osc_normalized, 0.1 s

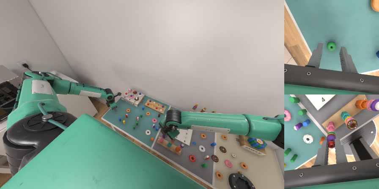R 383 16 171, 1 0 -100, -46 -89 -1, 15. L 426 511 33, 1 0 -100, -47 -88 0, 37. Base. Camera 124 42 790, 58 33 -75, 49 -87 0

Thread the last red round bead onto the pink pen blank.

[0.001, 0.003, -0.005, 0.000, 0.000, 0.000, 0.85, -0.005, -0.004, -0.031, 0.011, 0.008, 0.000, 0.33, 0.000, 0.000, 0.000]
